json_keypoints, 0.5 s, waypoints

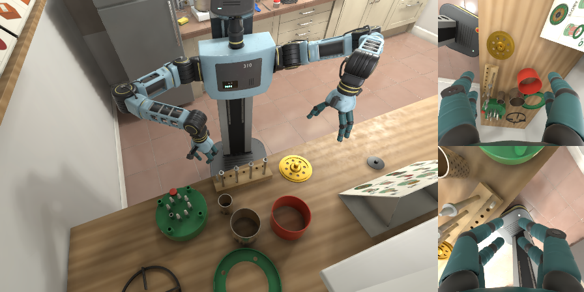R 392 -187 878, -6 4 -100, -56 -83 0, 22, tips 18 -19 131, 19 19 131, -19 19 131, -19 -19 131. L 452 260 1051, 9 -18 -98, 89 45 0, 112, tips 19 66 131, 19 -66 131, -19 -66 131, -19 66 131. Base. Camera 967 -118 1650, -63 -1 -78, 10 99 -9
{"right": {"points": [398.9, -191.4, 998.2, 403.6, -169.5, 878.4, 380.2, -204.3, 878.5], "thumb": [18.5, -19.2, 131.0], "index": [18.6, 19.0, 130.8], "middle": [-18.6, 19.0, 131.5], "ring": [-18.6, -19.5, 130.9]}, "left": {"points": [441.7, 281.5, 1168.2, 511.4, 289.7, 1050.7, 393.6, 230.9, 1050.5], "thumb": [18.6, 66.1, 131.0], "index": [18.6, -66.1, 131.1], "middle": [-18.6, -66.1, 131.1], "ring": [-18.6, 66.1, 131.0]}, "base": [0.0, 0.0, 0.000]}

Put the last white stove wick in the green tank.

{"right": {"points": [423.4, -151.6, 933.2, 420.1, -129.1, 813.5, 411.3, -170.2, 813.4], "thumb": [18.5, -19.5, 131.0], "index": [18.6, 19.5, 130.8], "middle": [-18.6, 19.0, 131.4]}, "left": {"points": [442.1, 282.0, 1167.9, 511.8, 290.0, 1050.4, 394.0, 231.2, 1050.2]}, "base": [0.0, -0.1, 0.000]}
